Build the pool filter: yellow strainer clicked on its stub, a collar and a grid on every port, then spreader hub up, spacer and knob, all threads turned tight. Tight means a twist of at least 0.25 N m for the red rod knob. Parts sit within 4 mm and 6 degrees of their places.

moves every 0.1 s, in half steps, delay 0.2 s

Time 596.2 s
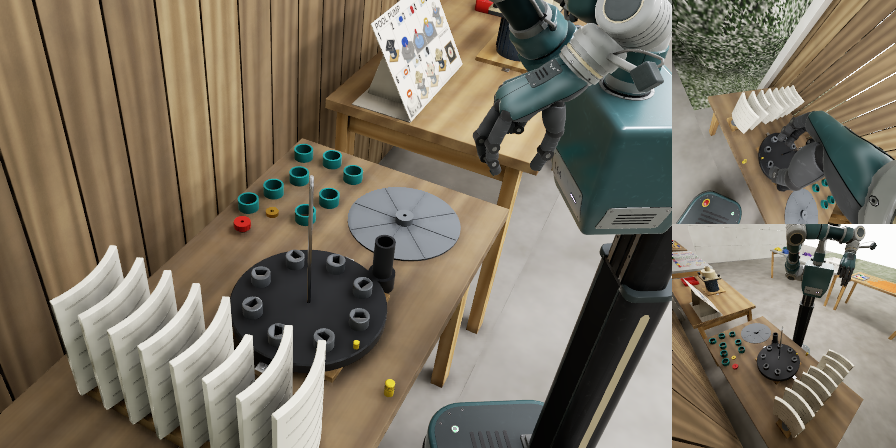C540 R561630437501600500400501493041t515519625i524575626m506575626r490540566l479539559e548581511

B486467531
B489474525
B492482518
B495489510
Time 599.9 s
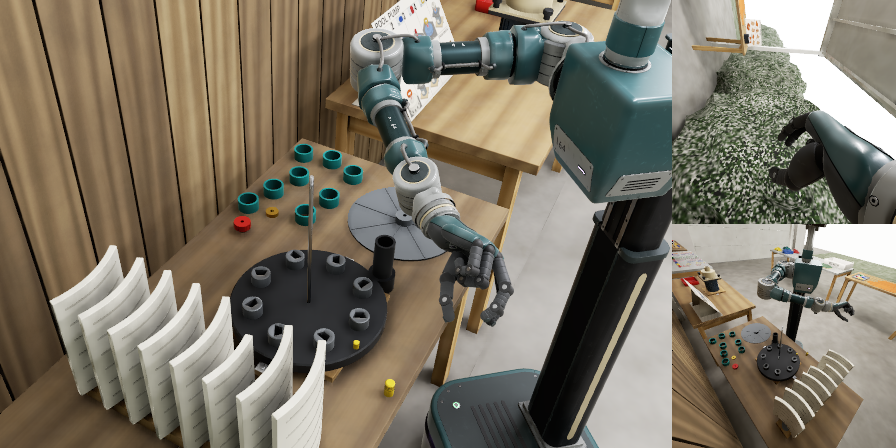C540 R546680409481552417574452453041t515519625i524575626m506575626r490540566l479539559e521649538

R449670576556560451500
R460650584553552464500e508536525
R475632586550546471500e508530523
R486612584544540476500e507524519
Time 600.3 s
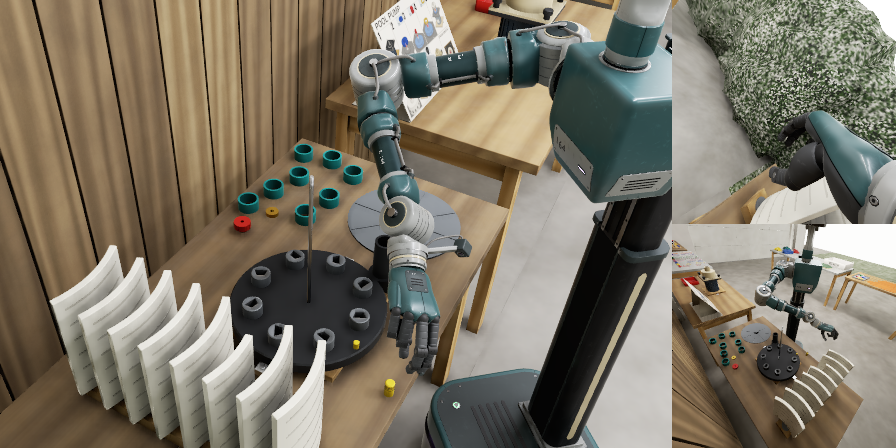C540 R533720424486589457515459410041t515519625i524575626m506575626r490540566l479539559e523662544

R495592576539532479500e507520515
R501574565532526484500e506516511
R505556552524520488500
R506536535517514493500
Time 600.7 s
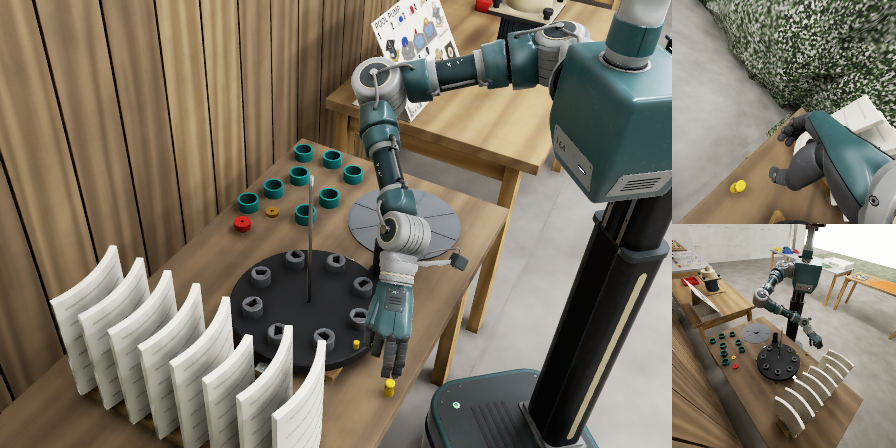C540 R531744443496599489484489402041t515519625i524575626m506575626r490540566l479539559e525668549

R505520519509506496500
R503506506504502499500
hold
hold
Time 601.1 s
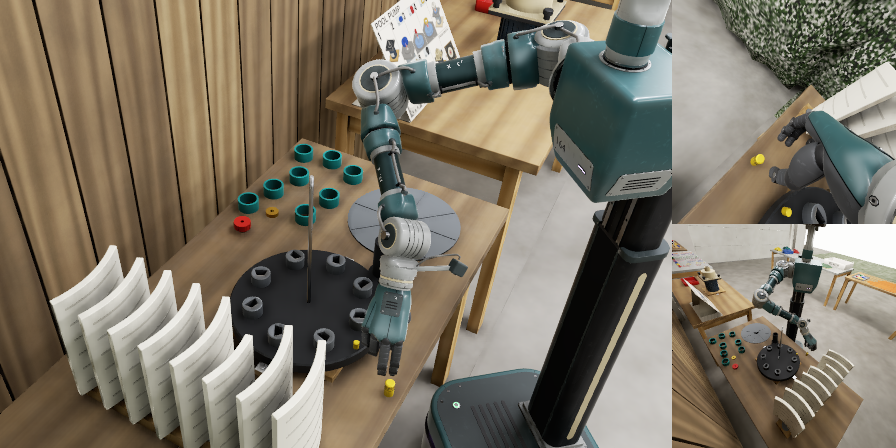C540 R532751450500600500475500403041t515519625i524575626m506575626r490540566l479539559e526670550

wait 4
R502500498
hold
hold
Rt500502500i500498500m500499500
R504504497t500506500i500494500m500494500
R503510495
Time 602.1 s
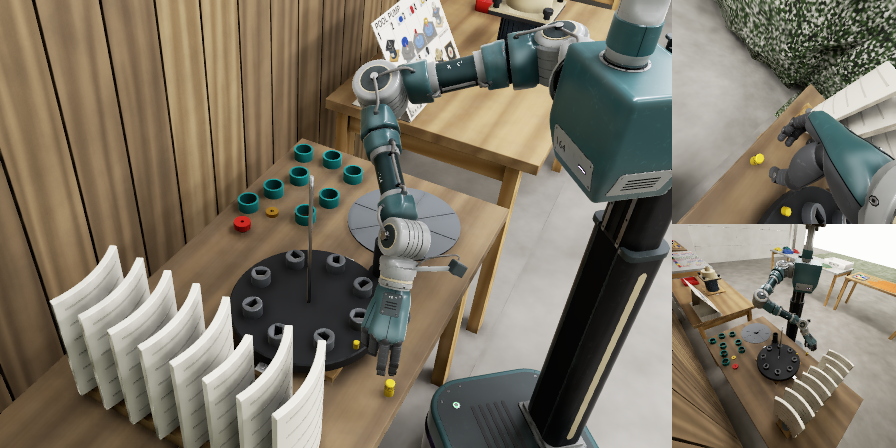C540 R531751450500600500475500403041t515519625i524575626m506575626r490540566l479539559e526670550

R505516495t500506500i500494500m500494500
R505520495t500505500i500494500m500494500
R506524497t500505500i500494500m500494500
R506528497t500505500i500494500m500494500
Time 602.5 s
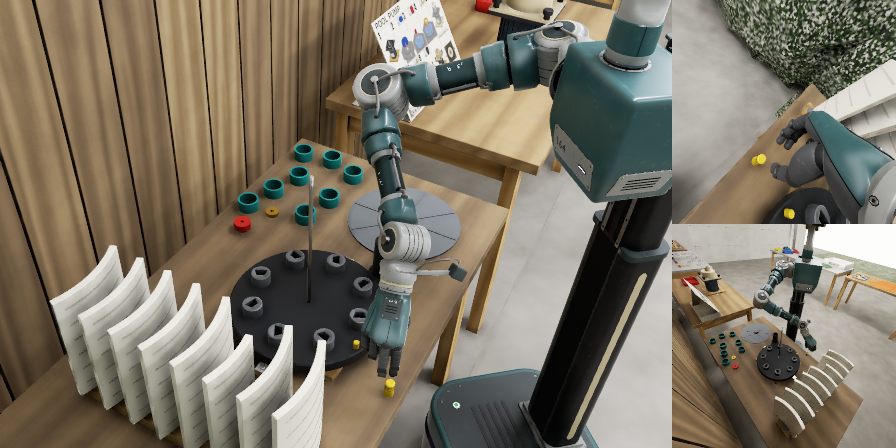C540 R532753450500600500475500403027t515526625i524568626m506568626r490540566l479539559e526672549

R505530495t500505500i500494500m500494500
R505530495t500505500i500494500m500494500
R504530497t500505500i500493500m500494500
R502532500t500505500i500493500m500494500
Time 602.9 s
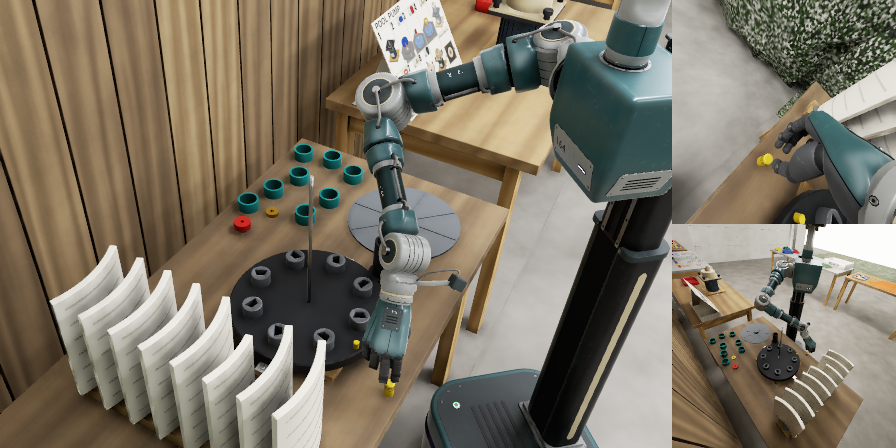C540 R533759449500600500475500403013t515532625i524560626m506560626r490540566l479539559e528676548

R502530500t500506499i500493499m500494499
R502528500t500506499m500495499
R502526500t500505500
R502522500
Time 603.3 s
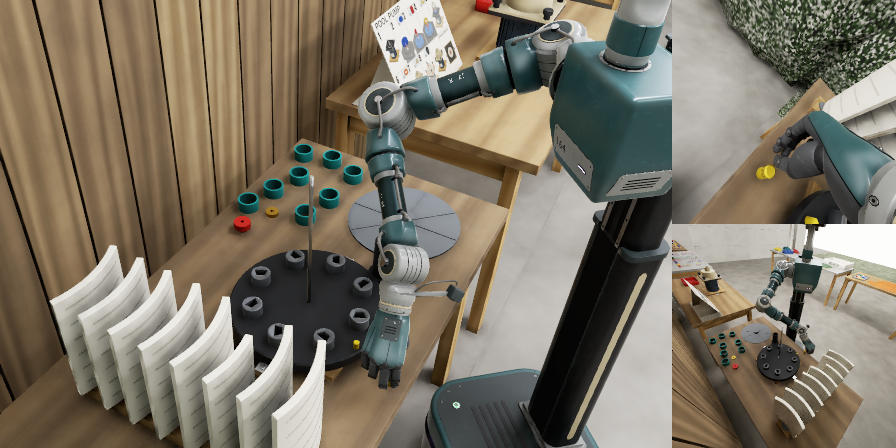C540 R533766449500600500475500403000t515538624i524551626m506552625r490540566l479539559e529680547

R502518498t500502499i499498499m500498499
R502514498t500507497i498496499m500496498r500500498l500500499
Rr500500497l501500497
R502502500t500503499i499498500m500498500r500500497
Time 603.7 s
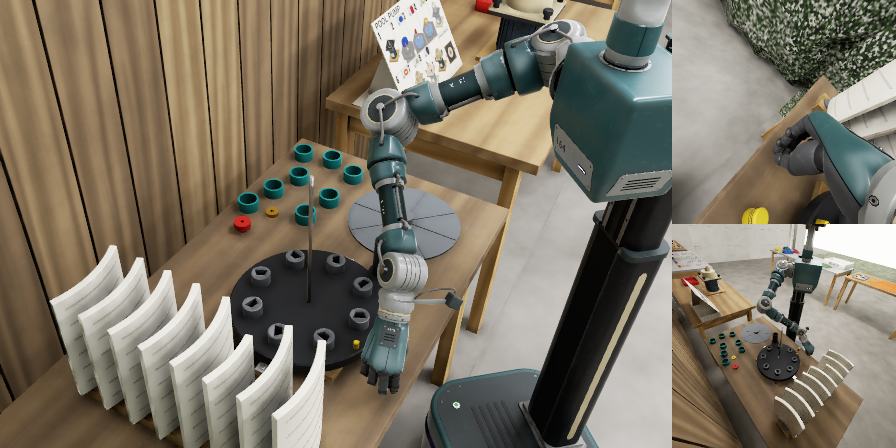C540 R533770449500600500475500403000t515541624i524550625m506550625r490540566l479539559e531683546

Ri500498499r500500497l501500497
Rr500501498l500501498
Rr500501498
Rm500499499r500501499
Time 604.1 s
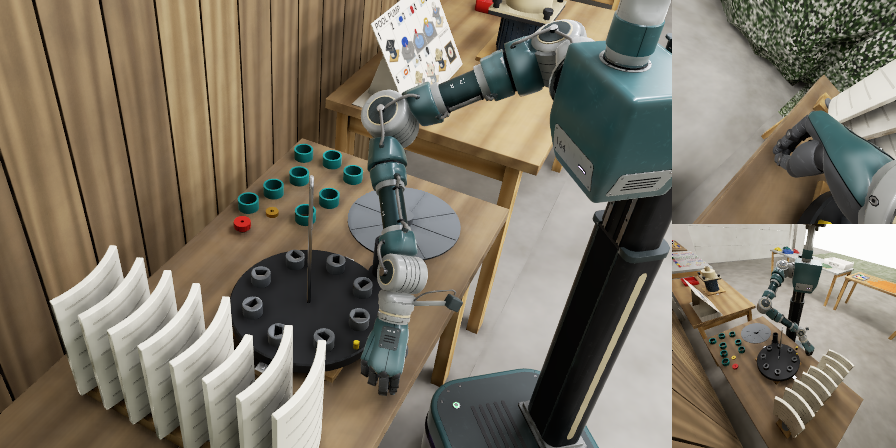C540 R533771449500600500475500403000t515541624i523550625m506550625r490540562l479539556e531684546

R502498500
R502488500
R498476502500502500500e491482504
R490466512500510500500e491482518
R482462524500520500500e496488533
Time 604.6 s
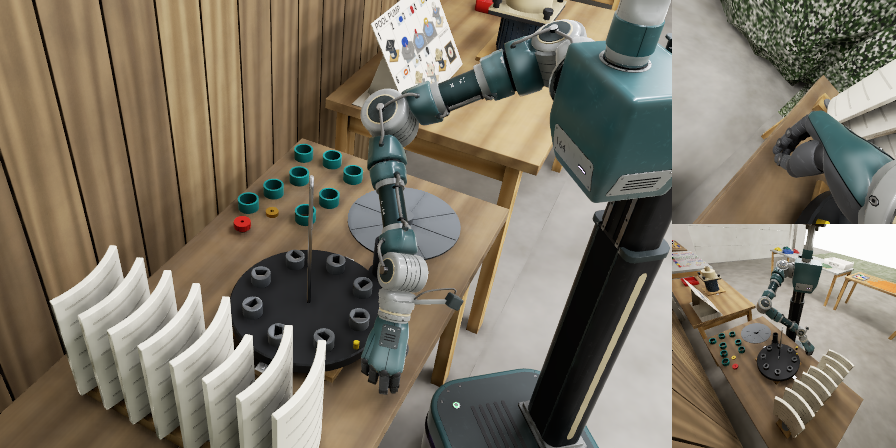C540 R533769449500600500475500403000t515541624i524550625m507550625r490541561l479540555e531684546

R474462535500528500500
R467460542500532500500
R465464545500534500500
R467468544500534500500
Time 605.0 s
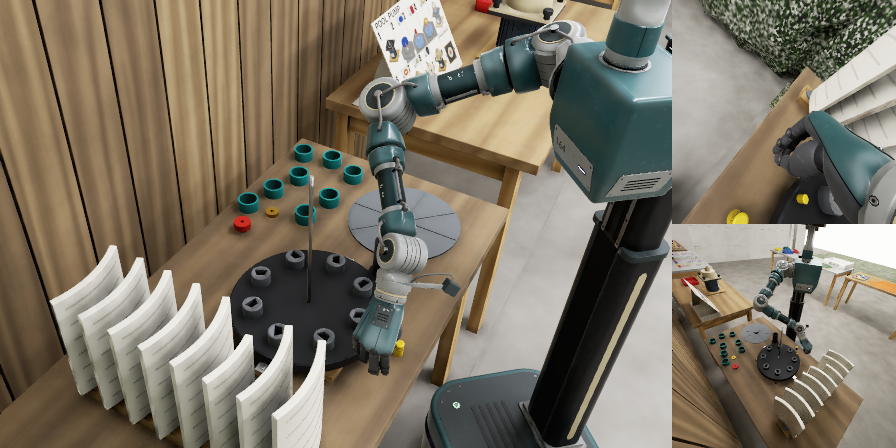C540 R528761455500600500460500408000t515541624i524550625m507550625r490541561l479540555e530681553

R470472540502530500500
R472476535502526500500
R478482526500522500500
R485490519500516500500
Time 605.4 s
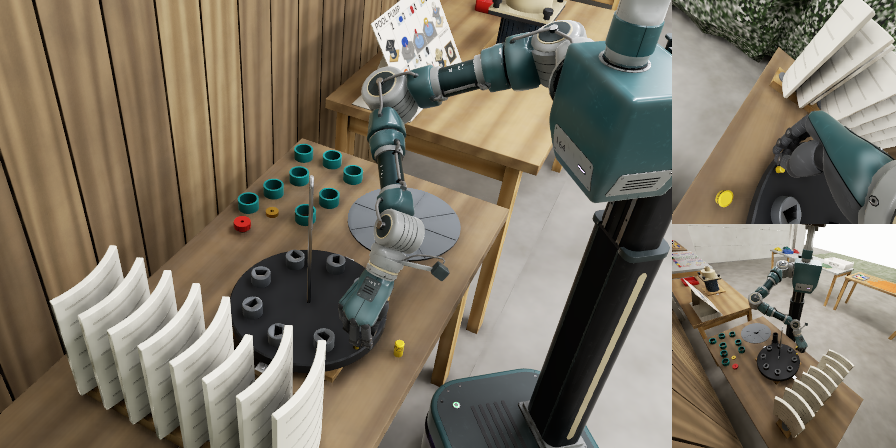C540 R520755464501600500440500420000t515541624i524550625m507550625r490541561l479540555e532680563

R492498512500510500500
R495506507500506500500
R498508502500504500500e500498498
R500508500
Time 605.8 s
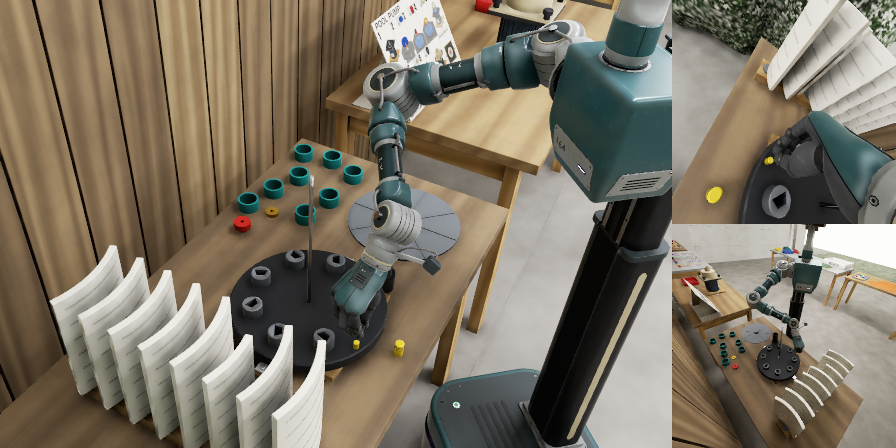C540 R517753468501600500432500427000t515541624i524550625m507550625r490541561l479540555e533680566

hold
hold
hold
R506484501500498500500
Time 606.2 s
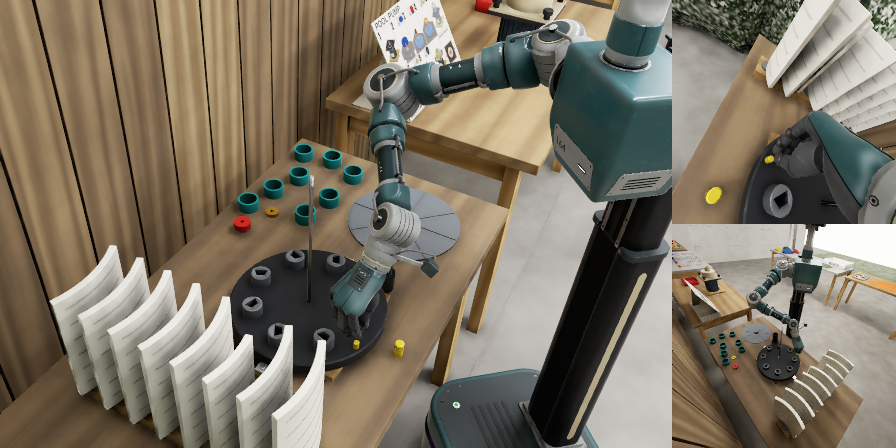C540 R517755469501600500431500428000t515541624i524550625m507550625r490541561l479540555e533680566

R513472502500496500500t500497500i500505501m500505500r500500501l500500501
R523476506500490502500t500486501i502516502m501516501r500500502l500500502
R534490508502482502500t500479500i501519500m500521500r500498503l500500503
R542500509500474500500t500482500i500519499m500519500r500499503l500500502
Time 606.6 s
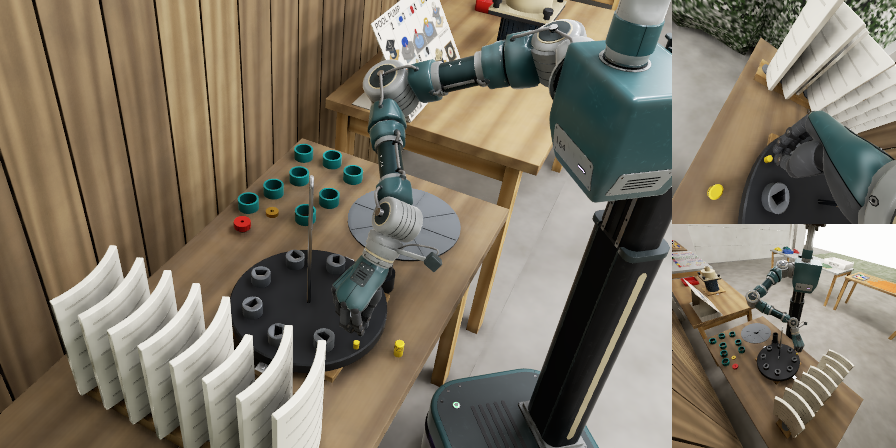C540 R518751469501600499432500426000t515539624i524553626m507553625r490541561l479540556e533679567

R546508506500468500500l500500502
R548522508500464500500i499506500r500500502
R548530508500464500500r500501501l500499501
R546536510500468500500e498494502
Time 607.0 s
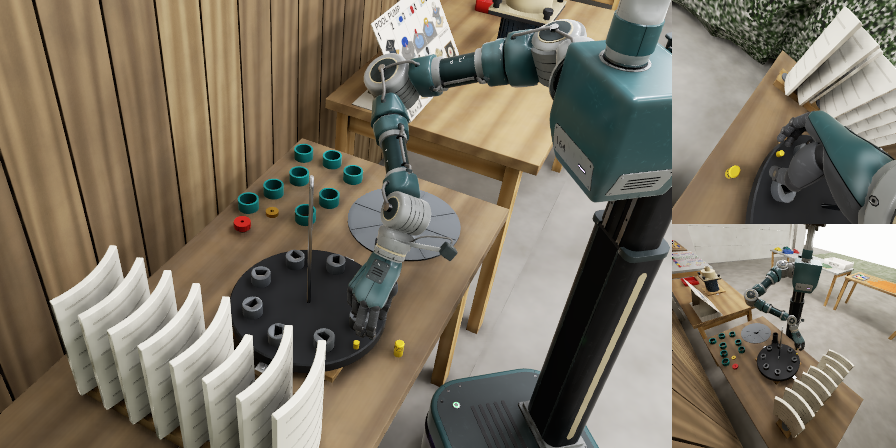C540 R527752471500600500448500414040t515519624i524574625m507575625r490540565l478540558e533677571

R544538508500470500500e498498498
R535532504500476500500
R529526503500484500500
R518520501500490500500
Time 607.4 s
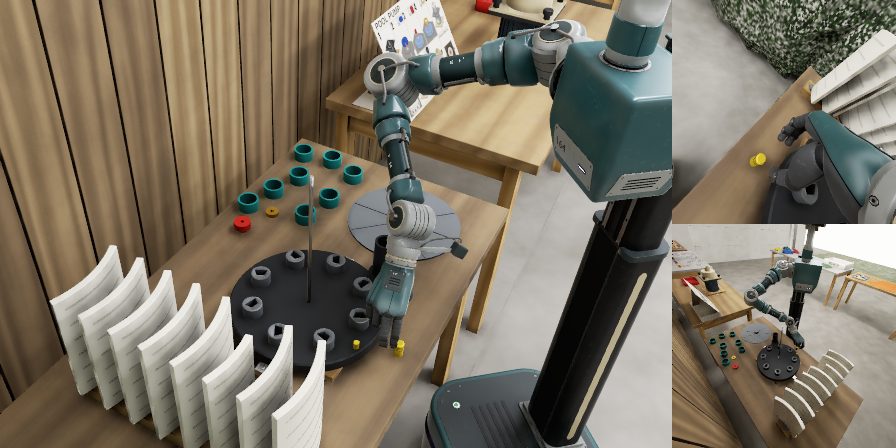C540 R536760473500600500470500405042t515518624i524575626m507575625r490540566l478539559e533677572

R510518500
hold
hold
hold
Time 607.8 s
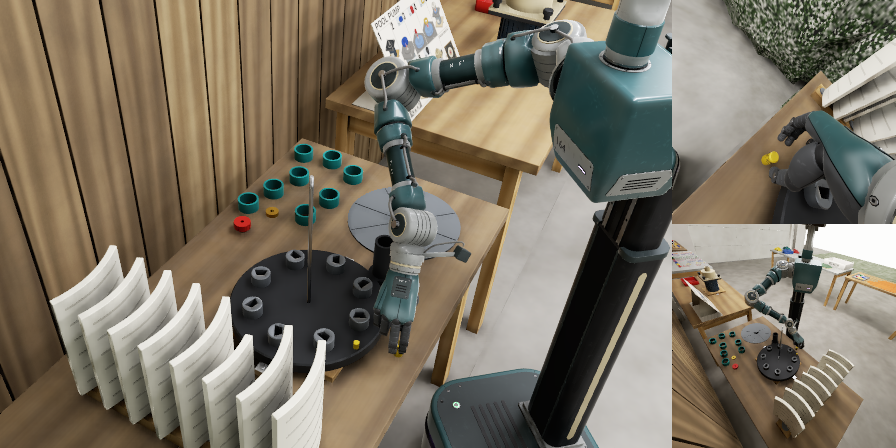C540 R539764473500600500476500403042t515518624i524575626m507575625r490540566l478539559e534678571

hold
R502504498t500503500i500497500m499497500
R502508498t500506500i500494500m499495500
R502512498m500495500
R502514498t500505500i500494500m500495500
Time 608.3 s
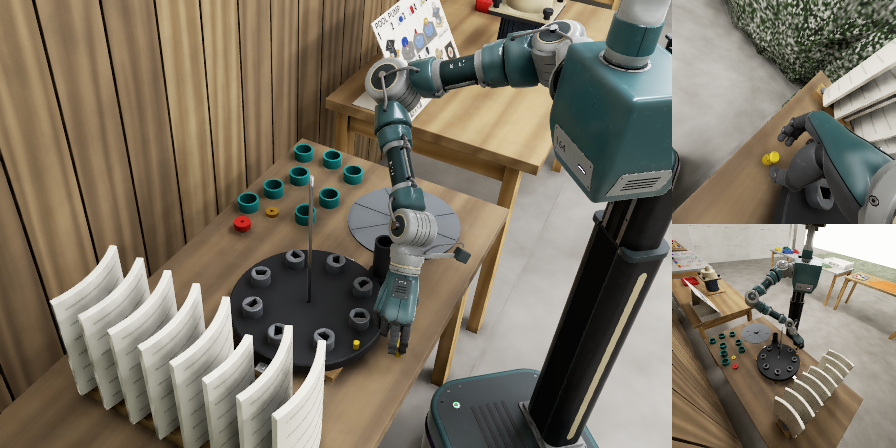C540 R539764473500600500476500403039t515520624i524573626m506573625r490540566l478539559e534679571

R502516500t500504500i500494500m500495500
R502516500t500504500i500494500m500495500
R502516500t500504500i500494500m500495500
R502514498t500504500i500494500m500495500
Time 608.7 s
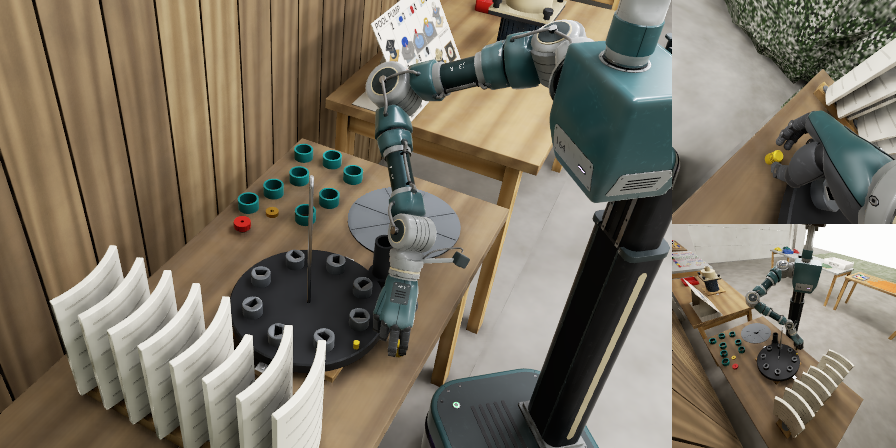C540 R539768473500600500476500403025t515526624i524565626m506567625r490540566l478539559e535681570

R502512498t500504500i500494500m500495500
R502508500t500504500i500494500m500495500
R502504500t500500499i500499500m500495500
Rt500502500i499497499m500499500
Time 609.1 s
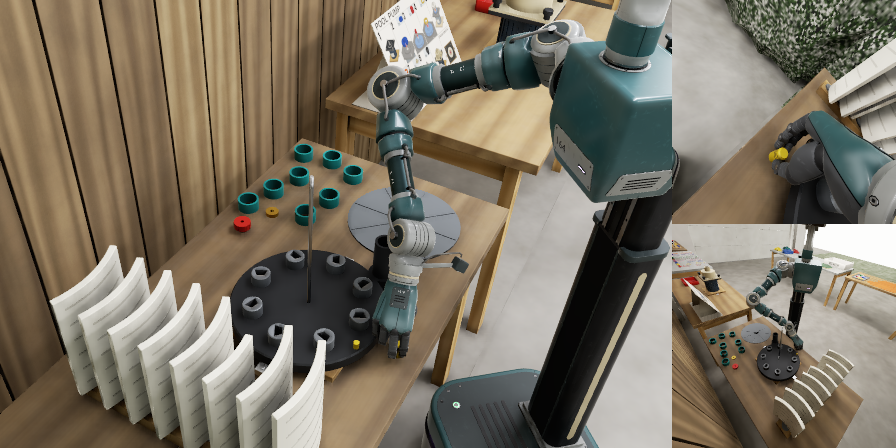C540 R539770473500600500476500403015t515530625i524559626m506560625r490540566l478539559e535683570

R502502500t501508498i499495498m500498498
Rt501513497i499493498m500497498r500500497l501500497
Ri499494498
Rm500496498r500500497
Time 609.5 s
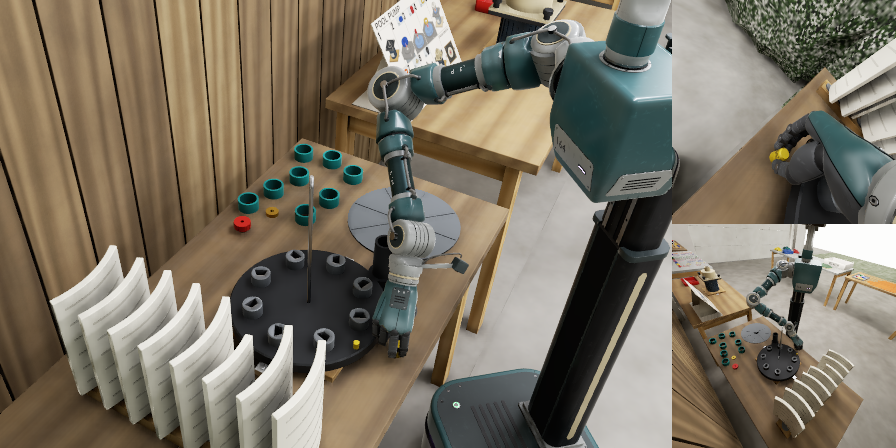C540 R539771473500600500476500403012t515531624i524557626m506559625r490540565l478539559e536683570

R502498498i498494498r500500497l501501498
R500484498l501501498
R498468498500502500500r500500497l500500498
R487450496500510500500l500500498
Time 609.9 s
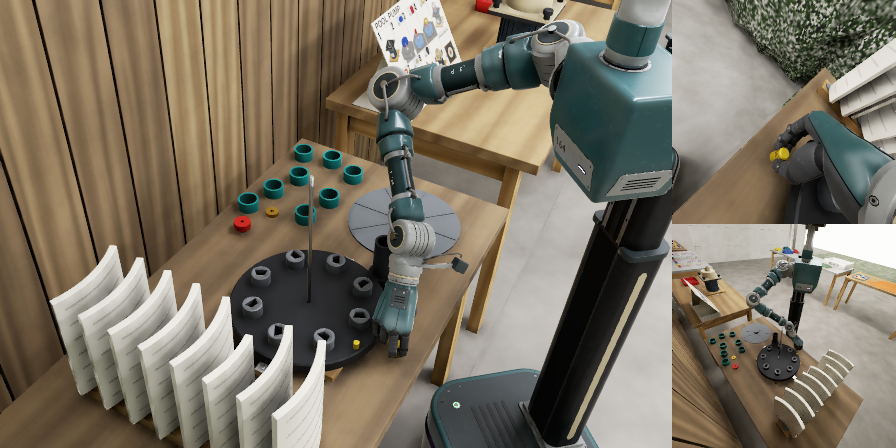C540 R539770473500600500476500403012t515531624i524557626m506559625r491540561l479540555e536683570

R475442494500516500500r499500497l500500498e489470508
R463450496500524500500e491476506
R455462498500532500500r500501498l500501498
R452476494500536500500
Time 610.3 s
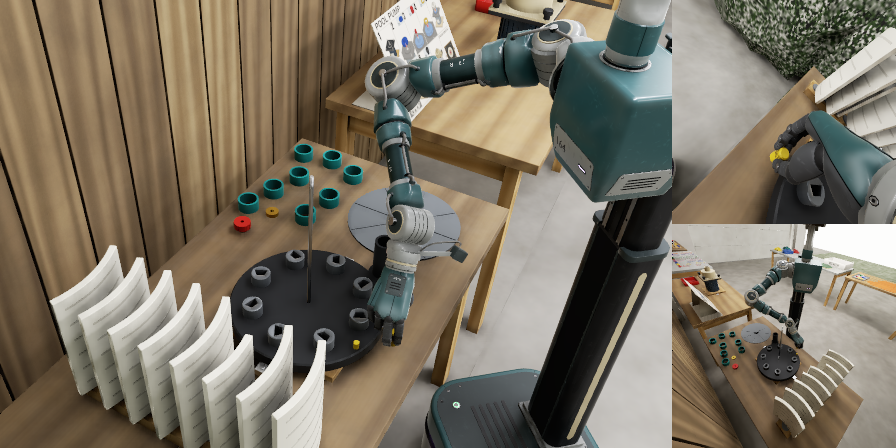C540 R535760473501600499468500405012t515531624i524557626m506559625r490540558l479540553e534678571

R452482490500534500500
R455486486502532500500r499501499l500501499
R461486485500530502500
R471488485500522502500
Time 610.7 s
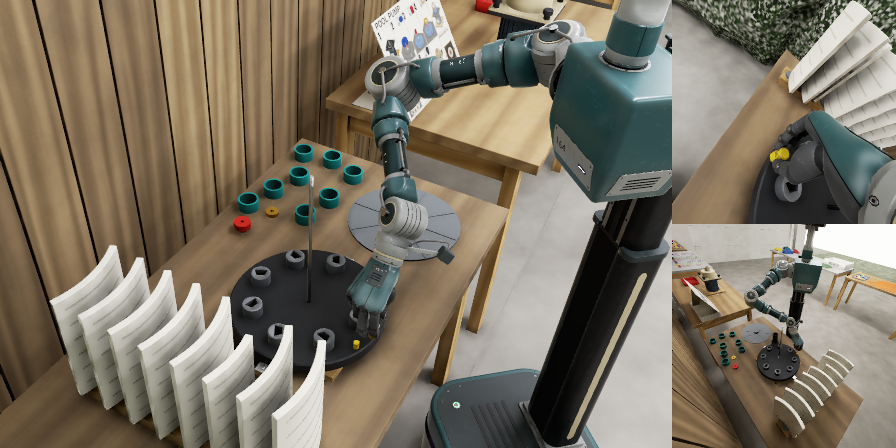C540 R524755472501600499445500416012t515531624i524557626m506559625r490541557l479541551e534678571

R480494491500516500500r500502500
R487498494500512500500
R493504495500508502500
R497506496
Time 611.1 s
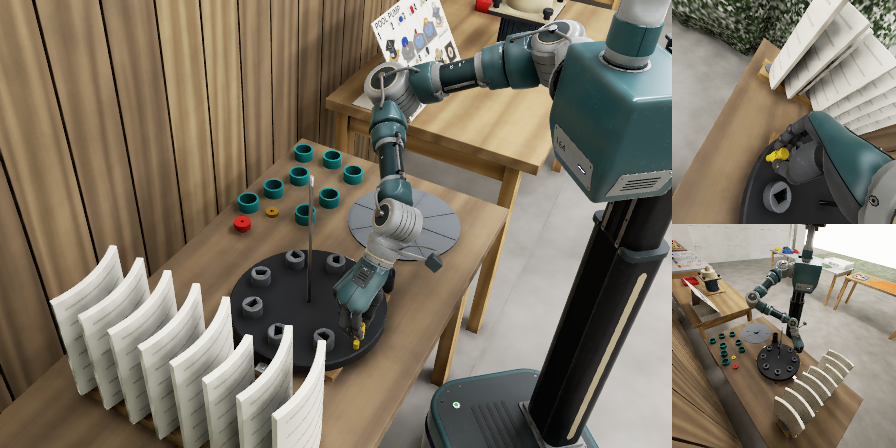C540 R518753469501600500433500426012t515531624i524557626m506559625r490543556l478542551e534680568

R500508498
R502504500500500500500
hold
hold
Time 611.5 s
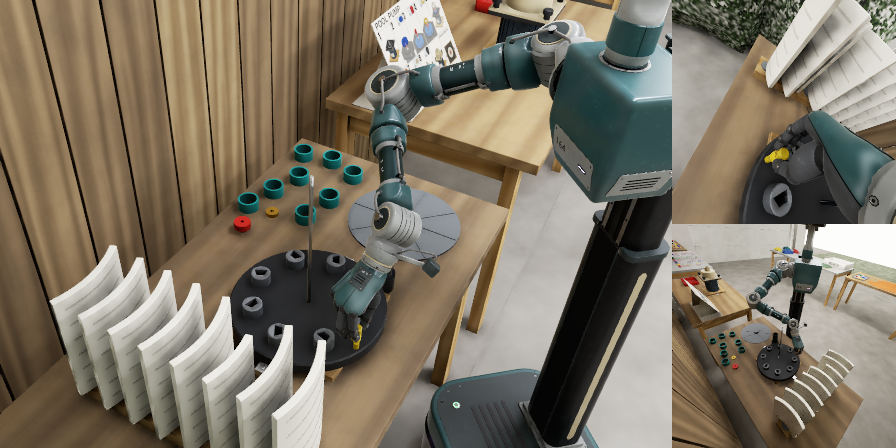C540 R517755469500600500431500428012t515531624i524557626m506559625r490543556l478542551e534682567

R502500498
hold
R502502498
R504504499
R504504499
R504504499
R504506499
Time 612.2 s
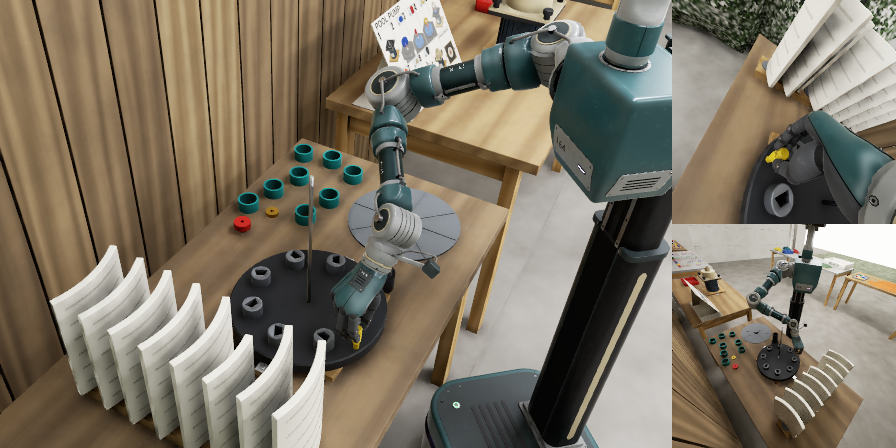C540 R517755469500600500431500428012t515531624i524557626m506559625r490543556l478542551e534682567

R502510500
R502512498
R502510498
R502510500e500500498
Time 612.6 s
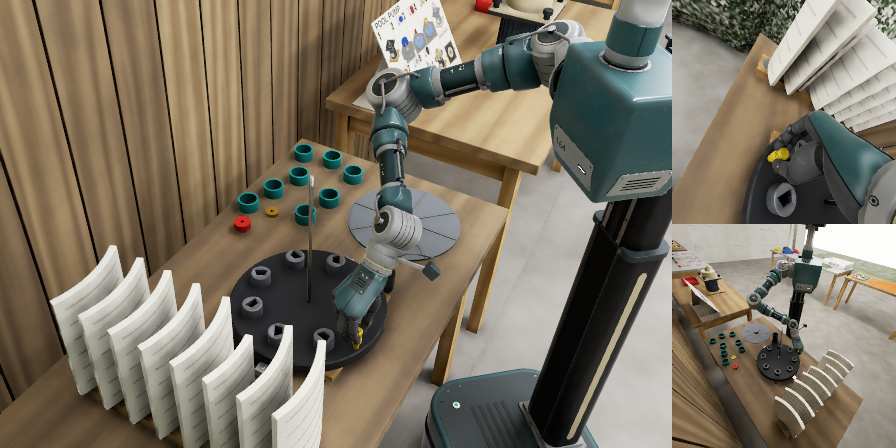C540 R517757469500600500431500428012t515531624i524557626m506559625r490543556l478542551e535683567

R502510500t502512497e500500498
R502510498498500500500e502504498
R502510498i499493498
R502506500t501512496
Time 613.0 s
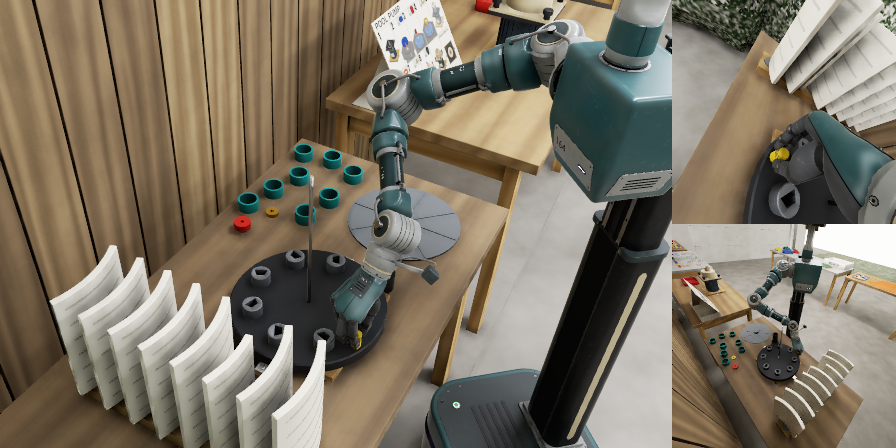C540 R517759469500600499431500428012t515532624i524557626m506559625r490543556l478542551e535684566

hold
Rt501513496i498492497m499495498
hold
Rt501510497i499494498m500496499
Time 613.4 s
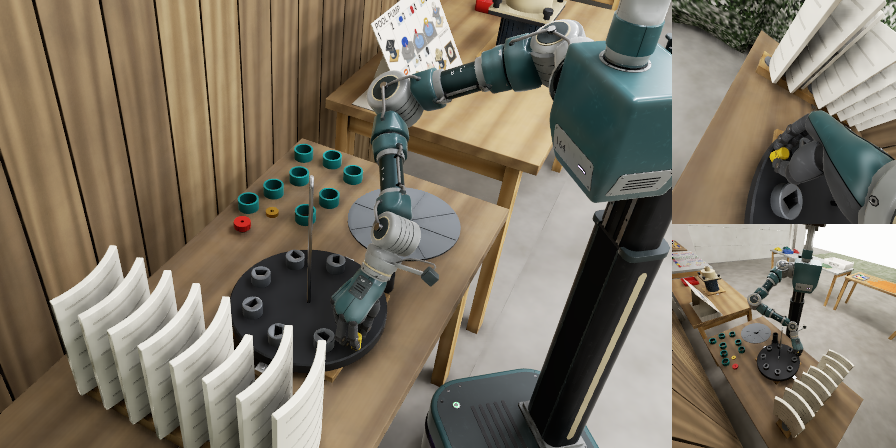C540 R517760469500600499431499428011t515532624i524557626m506559625r490543556l478542551e535684566

Rt501503499i500498499m501499499
R502502500t500499500i500501500m501501500
R502500500t500499500i500502500m500502500
R504494497t500499500i500502500m500502500
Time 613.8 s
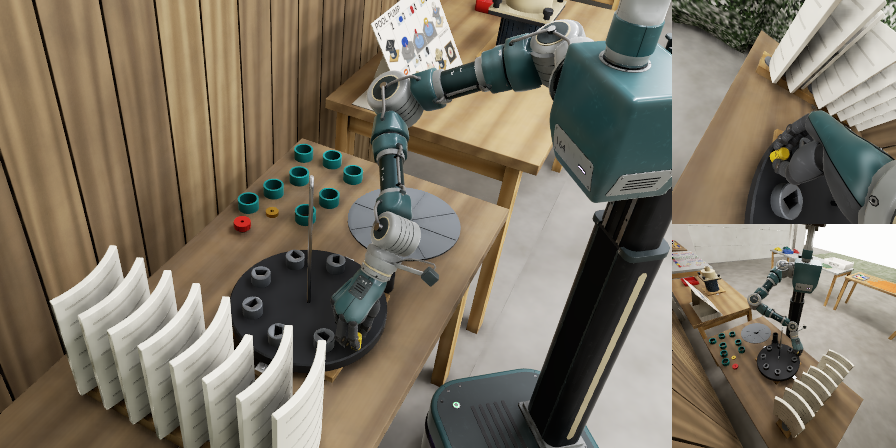C540 R517760469500600499431499428013t515531624i525557626m506559625r490543556l478542551e535684566

R502484498t500498500i500502500m500502500
R499476496t500495500i499507500m500505500r500499501l500499501
R495472495t500490500i499514499m500511500r500500503
R492472491t501489500i500514499m500512500r500499504l500499504
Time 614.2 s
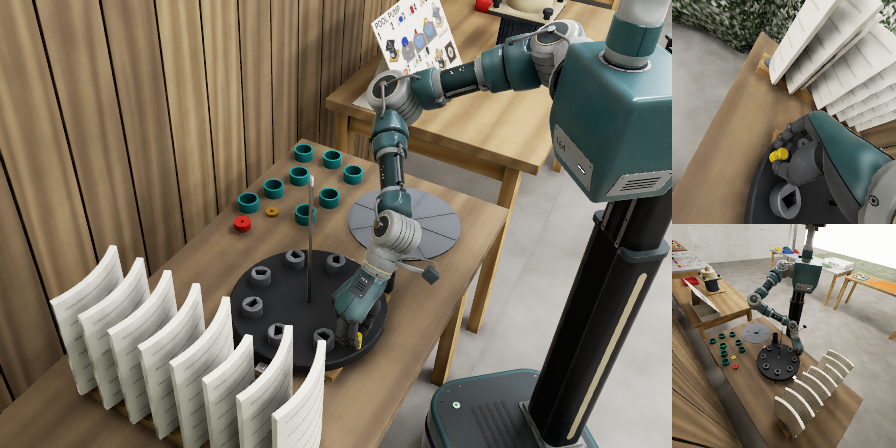C540 R517759469501600499431500428017t514529624i524560626m506562625r490543556l478542551e535684566

R487480486t501494500i500509500r500499503l501497505
R482490481r500498506l501499506
R482496481
R483500483r500498503l500501503
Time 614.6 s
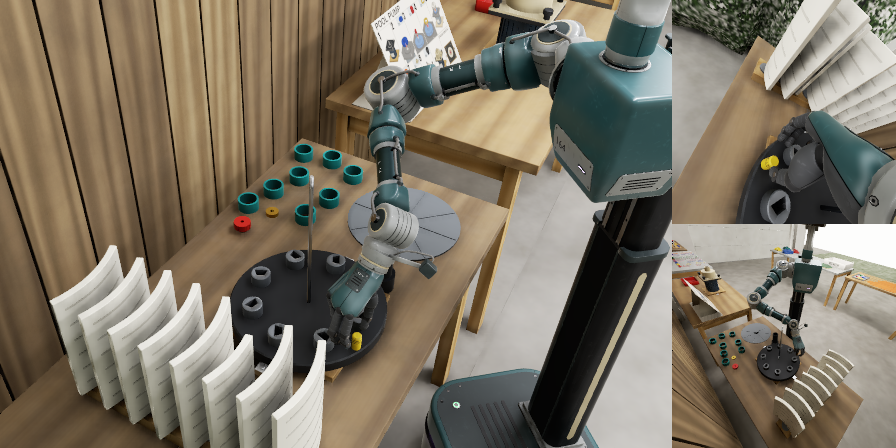C540 R515754467501600499431500428041t515519624i524575625m507575625r490542561l478539555e533681566

R490506488r500500502l500500502
R495510493r500500501
R500512498r500500501
R502514500e499500496
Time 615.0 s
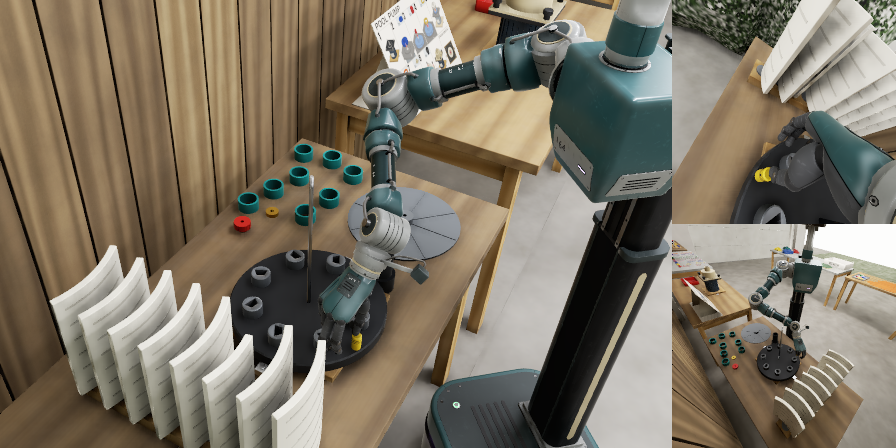C540 R511755464501600499431500428042t515519624i524575626m507575625r490540565l478539559e532681562

R502520502t499500500
R502526502
R503532504
R503538504
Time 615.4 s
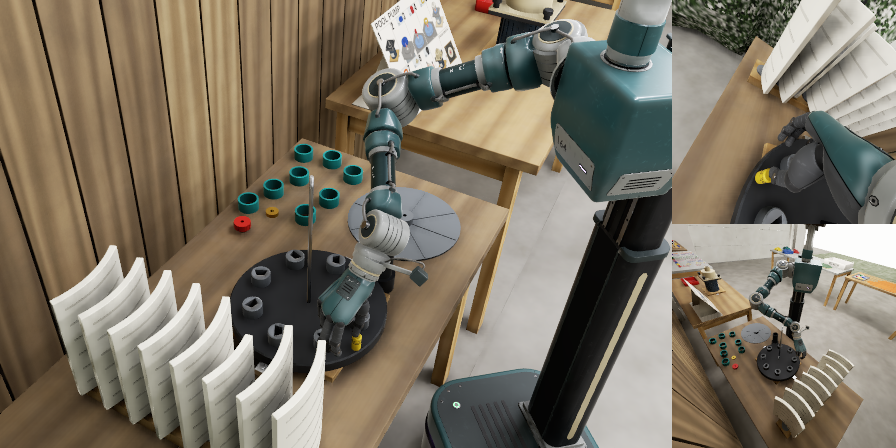C540 R511755463501600499431500428043t515518624i524575626m507575625r490540566l478539560e532681561

Rt500502501
hold
Rt501503502
Rt501504502
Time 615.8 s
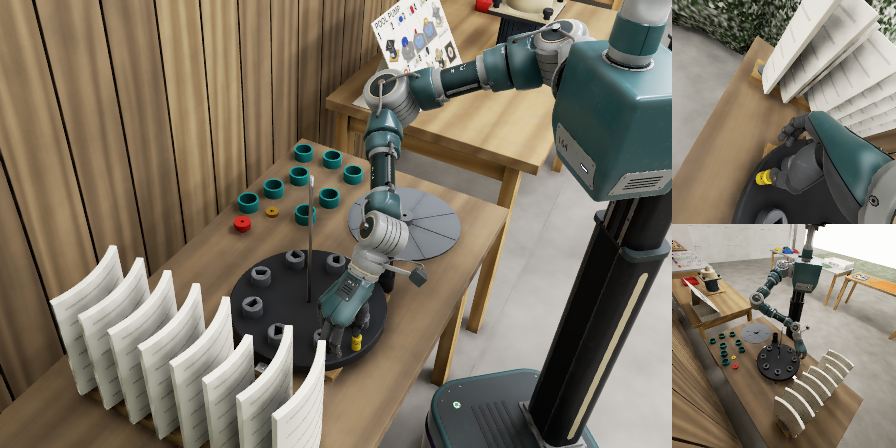C540 R511755463502600499431501428044t514517623i524575626m507575625r490540566l478539560e532681560

R503534508t501499502i500504500m500504501
R503520508t502492501i500510500m500510500
R503504508499502504500t502485500i500514500m500514500
R504488511499504504500t502482500
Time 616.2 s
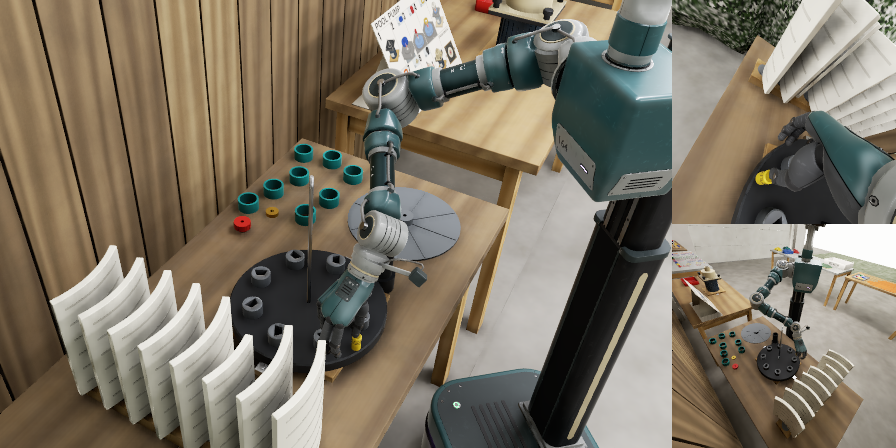C540 R511755463502600500431501428046t514517625i524578626m507578626r490540566l478539560e531680560

R509474519497508505500t501482499
R512470534496518503500t500495499
R515484550498526500500t499502500e514500542
R515494562500532500500t499504500
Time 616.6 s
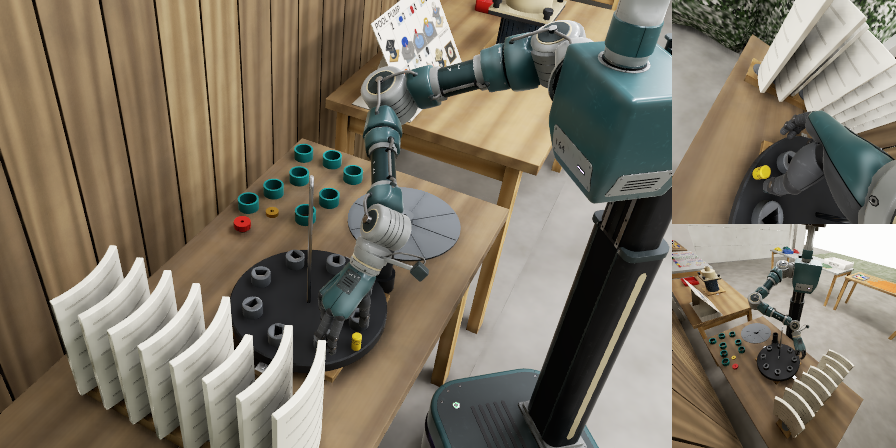C540 R512752466501600499428500431076t516499625i524590626m507590625r490540566l478539560e532680563

R514498569500536500500t499503500
R511500573500538500500
R509504574502538500500
R505504574502538500500e524502542
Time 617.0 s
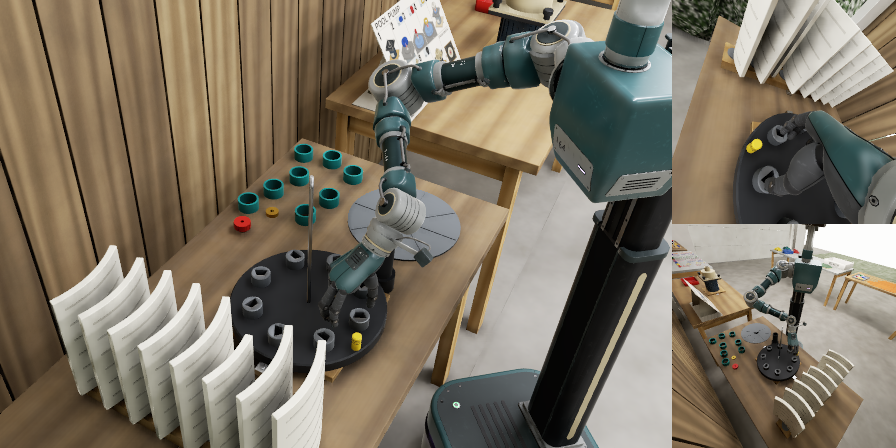C540 R514751480501600498413500450072t515503625i524590626m507590625r490540566l478539560e536681573

R501504573502538500500e521496541
R493504574502538502500e523496541
R489504575500538500500e525496540
R481504576500538500500e523492541
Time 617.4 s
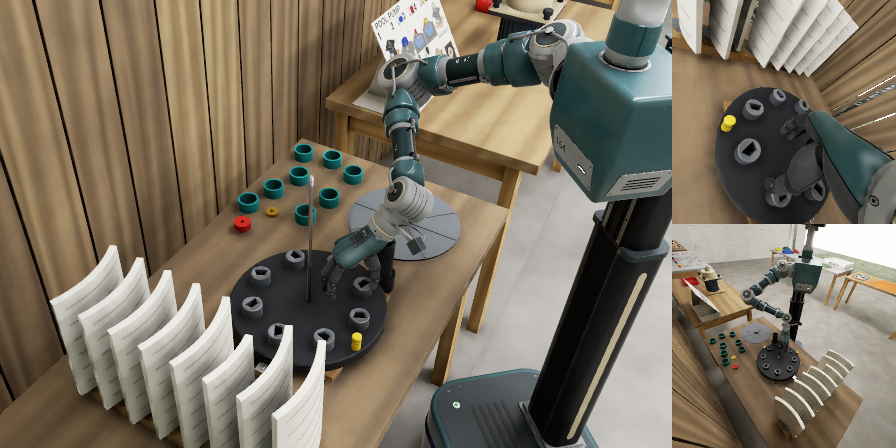C540 R515751496501600499403500476072t515503625i524590626m507590625r490540566l478539560e542682582

R475504578502538500500e521488537
R469502579502538500500e518486535
R464502582502538500500e518484533
R458502585500538500500e518482533
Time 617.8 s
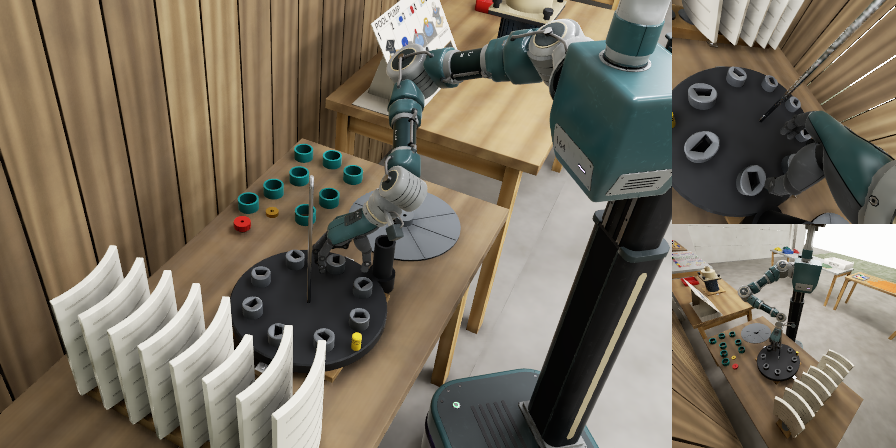C540 R510752513501600499400501505072t515503625i524590626m507590625r490540566l478539560e547681591

R457502587500538500500e518480531
R457502591500538500500e517482529
R462502594502536502500e519482529
R471504601502536502500e522480531
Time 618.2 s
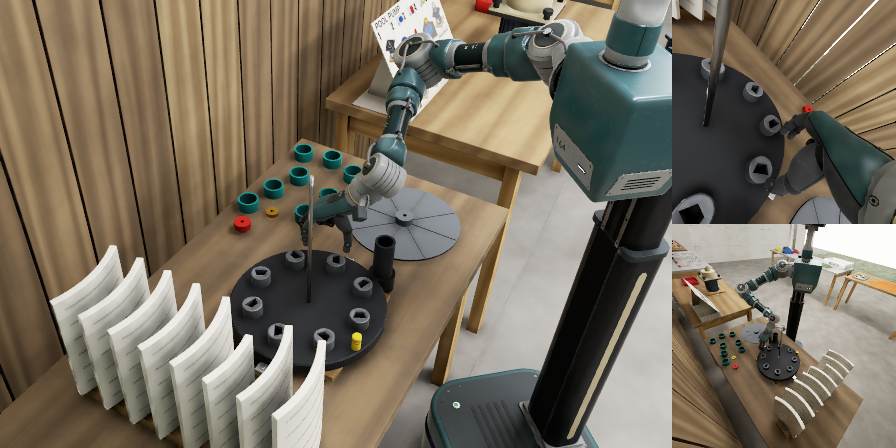C540 R501753531501600499405501532072t515503625i524590626m507590625r490540566l478539560e551677597

R480504605500538500500
R493506609500538500500
R503508609500536500500
R513510607502534500500
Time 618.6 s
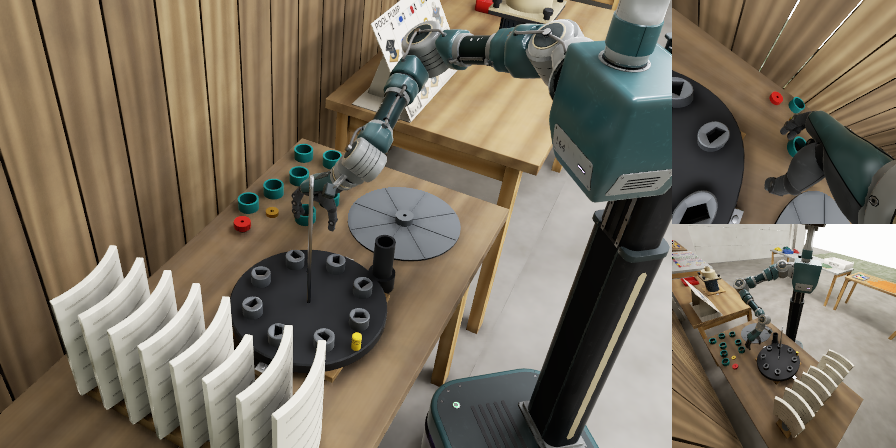C540 R495754553500600499418501557072t515503625i524590626m507590625r490540566l478539560e555673604

R517508607502534500500
R521510608500534500500
R523510608500532502500e529470527
R525510607502532502500
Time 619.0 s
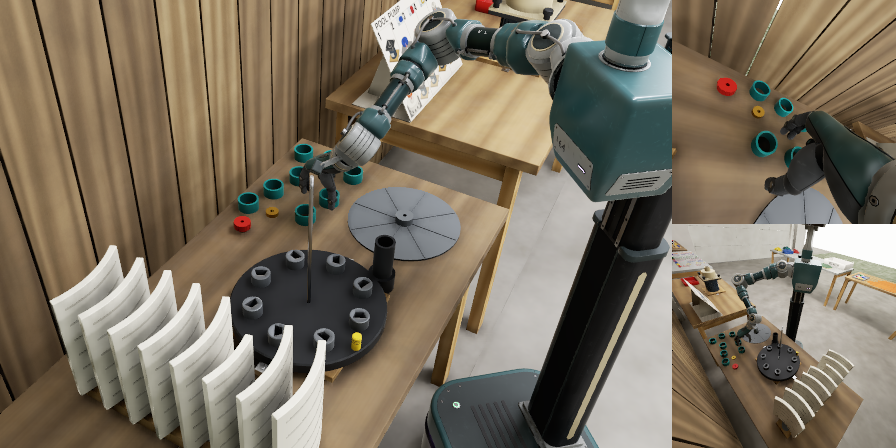C540 R497756577500600499435501576072t515503625i524590626m507590625r490540566l478539560e563669611

R523508606500534500500
R521510606500534500500
R519510608500534500500
R517512609500536500500
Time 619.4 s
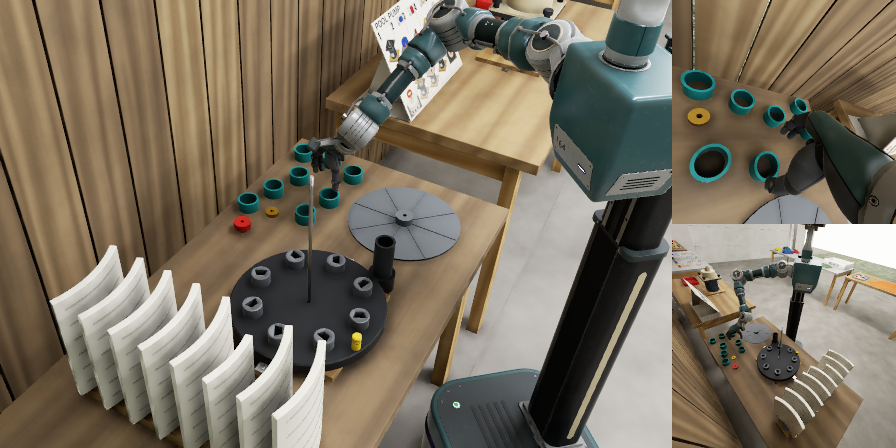C540 R502759600500600499455501590072t515503625i524590626m507590625r490540566l478539560e569663616

R515512607502536500500
R511512598502534500500
R509512588500530500500
R506514568500524500500
